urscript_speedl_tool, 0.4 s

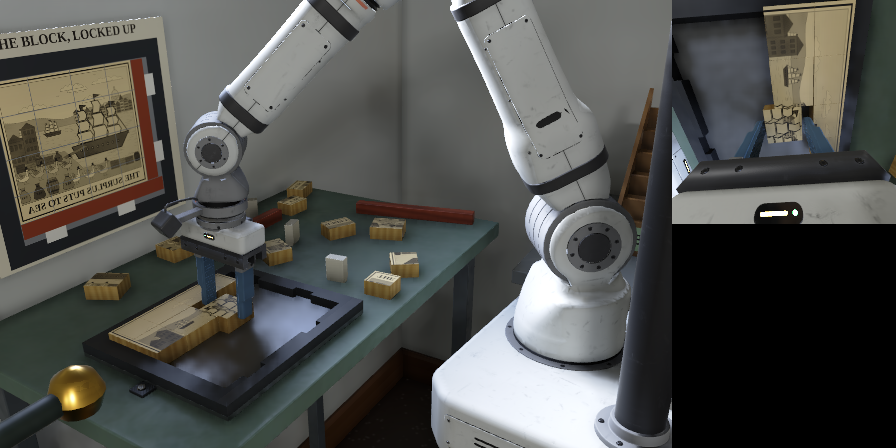R -166 425 799, -4 100 2, -83 -5 56, 55. Base. Camera 461, -1 37 93, 100 4 0

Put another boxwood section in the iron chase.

speedl(in_tool([-0.001, 0.020, -0.006, -0.23, -0.01, 0.01]), a=5)
rq_move(127)
set_base([0.000, 0.000, 0.000])
